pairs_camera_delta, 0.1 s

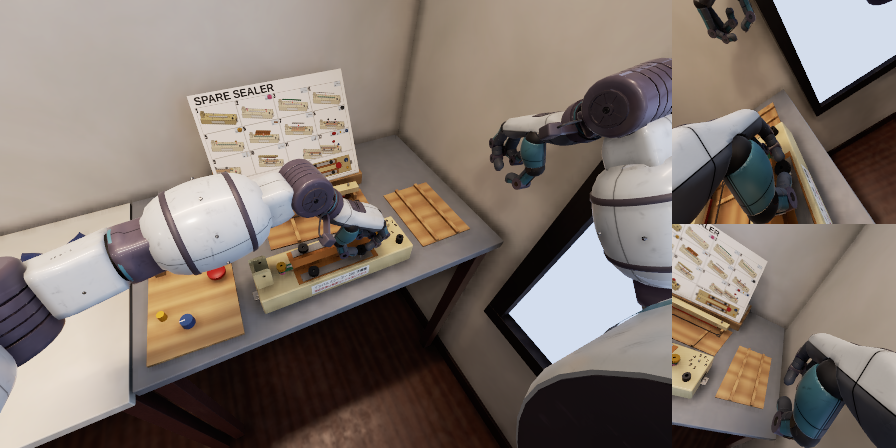R 351 -101 646, 1 66 75, -17 -74 65, 10, tips 24 37 133, 26 80 136, 9 55 92. L 59 62 737, 0 66 75, -91 30 -27, 9, tips 25 -36 133, 27 -77 135, 9 -56 78. Base. Head -24 48. Camera 1497, 0 -66 -75

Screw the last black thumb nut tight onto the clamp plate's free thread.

R: position x=+0 y=+0 z=+0 thumb thumb_x=+0 thumb_y=+0 thumb_z=+0 index index_x=+0 index_y=+0 index_z=+0 middle middle_x=+0 middle_y=+0 middle_z=+0 | L: position x=+0 y=+2 z=+2 grip=-9 thumb thumb_x=+1 thumb_y=-4 thumb_z=-1 index index_x=+1 index_y=+4 index_z=-1 middle middle_x=+0 middle_y=+0 middle_z=+0 | base forward=+0 left=+0 turn_left=+0.0
